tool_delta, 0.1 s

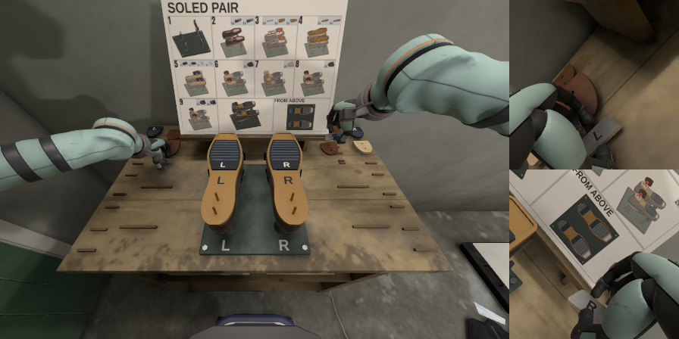R 194 268 332, 0 100 0, -10 0 99, 9, tips 15 24 91, 15 53 92, 5 38 54. L -291 413 383, 0 100 1, 1 1 -100, 18, tips 14 -18 90, 14 -61 91, 5 -37 63. Base. Head 0 33. Camera 419, 0 76 64, 100 0 0

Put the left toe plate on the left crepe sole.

R550509483501501501491t500502499i500496498m500499501 L500500501499500500499t500500500i499500500m500500499 E499499
